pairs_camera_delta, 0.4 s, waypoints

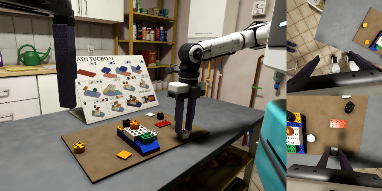R 142 116 652, -3 96 26, 85 -11 51, 38. L -138 23 219, -3 96 26, 32 -24 92, 128. Base. Camera 318, 3 -97 -26

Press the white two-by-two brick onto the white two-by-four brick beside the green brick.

R: position x=+0 y=+0 z=+0 grip=-35 | L: position x=+0 y=+0 z=+0 | base forward=+0 left=+0 turn_left=+0.0
